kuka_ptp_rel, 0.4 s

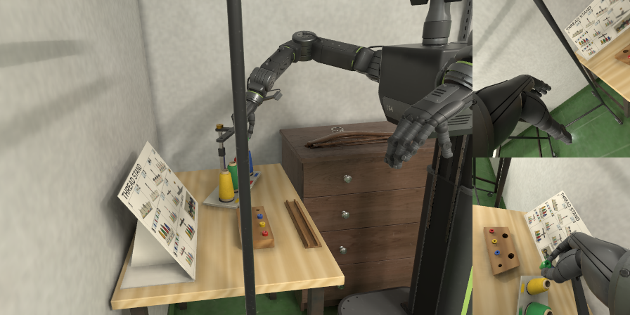R joints 114 49 -124 104 84 -37 28, 561 -174 270, 0 0 -100, 86 52 0, 6, tips 12 26 105, 13 52 105, 6 37 56, -8 34 50, -18 34 45. L joints 52 118 -40 126 101 -56 20, 370 422 397, 0 0 -100, -100 0 0, 81, tips 13 10 103, 18 -89 104, 3 -89 105, -11 -90 102, -24 -88 86. Torso joints 759. Base. Camera 725 894 605, -11 -93 -35, -99 14 -6

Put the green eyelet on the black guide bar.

R: PTP_REL {A1 -3.93, A2 6.90, A3 6.11, A4 -11.88, A5 17.49, A6 -5.47, A7 -30.10}
R: GRIP(0.0)
L: PTP_REL {A1 -0.01, A2 -0.02, A3 -0.08, A4 -0.04, A5 -0.02, A6 0.05, A7 -0.04}
